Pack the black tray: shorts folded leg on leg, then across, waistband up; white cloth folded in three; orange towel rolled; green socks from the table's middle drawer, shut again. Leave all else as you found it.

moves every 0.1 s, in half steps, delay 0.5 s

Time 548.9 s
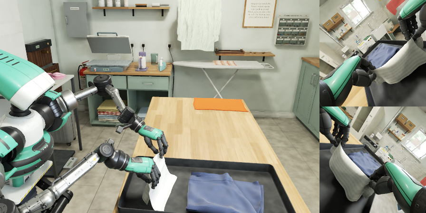C522 R493658447533594506593466517000t515544622i522554626m504552625r487547622l472549609e401634374 L500658494531594487414534538000t517452621i525442626m504444625r487450622l473448609e427608585

L500500500
hold
hold
hold
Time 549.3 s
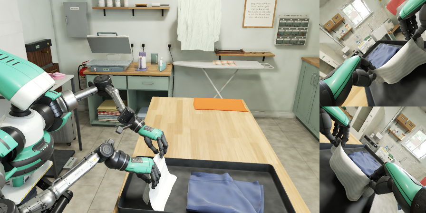C522 R493658447533594506593466517000t515544622i522554626m504552625r487547622l472549609e401634374 L500658494531594487414534538000t517452621i525442626m504444625r487450622l473448609e427608585

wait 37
R498504500 L498504500500500502500
R496508500498500502500 L498508500
R496512500498500504500 L496514500502500504500
R496514502498500506500 L496518500502500506500
R496516502500500506500 L498520500502500506500
R496516500500500506500 L498518500502500506500
R498516500498500508500 L498518500504500506500
R500516500498500508500 L500518500504500508500
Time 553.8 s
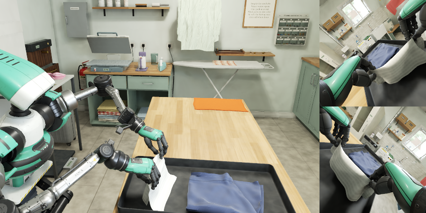C522 R492659447532594506593467517000t515544622i522554626m504552625r487547622l472549609e401635374 L500659493530594487414533538000t517452621i525442626m504444625r487450622l473448609e427609585

R502516500498500508500 L502520500504500508500
R502518500498500510500 L502520500504500508500
R502516500498500510500 L502520500504500508500e508492486
R502514500498500510500 L502518500504500510500e508494486
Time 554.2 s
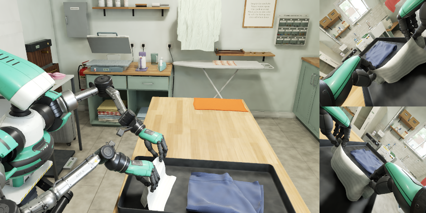C522 R491663447528596505594471517000t515544622i522554626m504552625r487547622l472549609e402635374 L499663494526596488412529539000t517452621i525442626m504444625r487450622l473448609e428610584

R502512500 L502514498e506496490
R502508500500500504500 L502510500502500506500e504500494
hold
R500500500500500502500 L500500500
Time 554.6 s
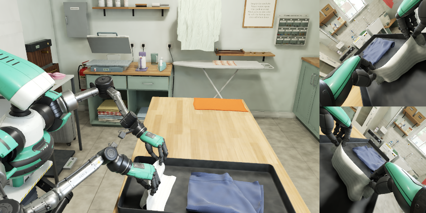C522 R492666447522598504596478517000t515544622i522554626m504552625r487547622l472549609e404636376 L499667494521597491411522539000t517452621i525442626m504444625r487450622l473448609e429609582

hold
hold
hold
R500498500
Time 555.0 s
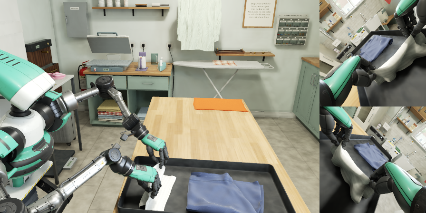C522 R492669447518598503597482517000t515544622i522554626m504552625r487547622l472549609e405636377 L500670494516599493410517540000t517452621i525442626m504444625r487450622l473448609e430609580

hold
R500496500
hold
hold
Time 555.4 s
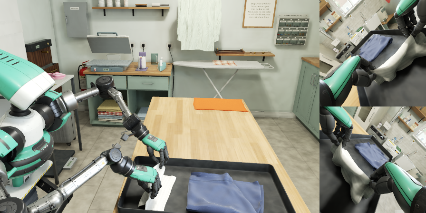C522 R492669447517599503597483517000t515544622i522554626m504552625r487547622l472549609e405636377 L500670494516599493410517540000t517452621i525442626m504444625r487450622l473448609e430609580

hold
hold
hold
hold
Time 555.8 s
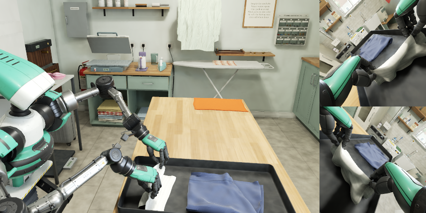C522 R492668447517599503597483517000t515544622i522554626m504552625r487547622l472549609e405636377 L500670494516599493410517540000t517452621i525442626m504444625r487450622l473448609e430609580

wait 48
R506500498500500502500 L504500500500500502500
R512500498500500506500 L510500500502500506500
R518502498500500512500 L518502498502500512500
R522502498500500514500 L522504498502500514500
R524504498500500516500 L522506498502500516500
R524506498500500516500 L520504498504500514500
R522506498502500514500 L520504498502500514500
R520506498502500512500e518490518 L518506498502500514500
